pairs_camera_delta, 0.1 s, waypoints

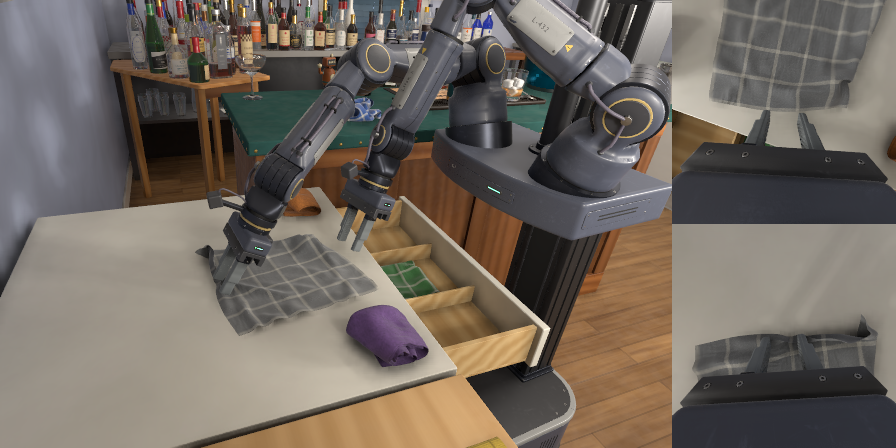R -212 106 820, -50 84 21, -45 -46 77, 38. L 30 35 923, -37 90 23, -59 -42 69, 39. Base. Camera 1301, 4 -87 -49

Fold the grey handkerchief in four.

R: position x=-10 y=+4 z=-4 rotation rx=+0.0 ry=+0.0 rz=+0.0 | L: position x=+0 y=+0 z=+0 | base forward=+0 left=+0 turn_left=+0.0
